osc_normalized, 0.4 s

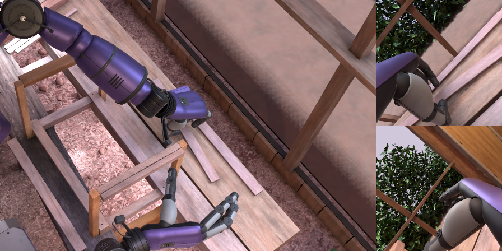R 784 -315 256, 87 50 -1, 50 -86 4, 168, tips 26 -19 216, 37 182 218, 7 183 219, -22 184 213, -49 181 180. L 980 -15 28, 9 12 -99, -99 15 -8, 26, tips 29 -45 196, 29 -119 197, 11 -76 130, -17 -70 116, -37 -68 104. Camera 176 -742 1644, 42 37 -83, 79 -59 13

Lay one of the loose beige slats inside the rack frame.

[0.000, 0.000, 0.000, 0.000, 0.000, 0.000, -1.00, 0.000, 0.000, 0.000, 0.000, 0.000, 0.000, 0.000, 0.000, 0.000, 0.000, 0.000, 0.000, 0.000, 0.000, 0.000, -0.005, -0.004, -0.134, 0.000, 0.000, 0.000, 0.74, -0.001, -0.036, 0.001, 0.000, 0.024, 0.007, 0.000, 0.000, 0.000, 0.000, 0.000, 0.000, 0.000, 0.000, 0.000]
